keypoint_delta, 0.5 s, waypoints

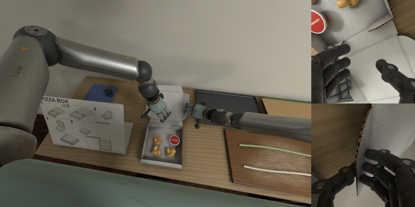R 195 688 451, -49 61 62, -84 -52 -15, 0, tips 0 -13 143, 23 11 145, 0 5 146, -23 -1 144. L 24 613 364, 23 97 4, -71 14 70, 40, tips 0 30 145, 23 -29 147, 0 -28 146, -23 -28 147. Base. Head 9 54. Camera 748, 0 82 58, 100 0 0

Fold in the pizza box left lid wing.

R498499501498498500506503501t500519490i500491497m500485492r500493496 L406517629532501477561465530t500500500i500500500m500500500r500500500 B500500500
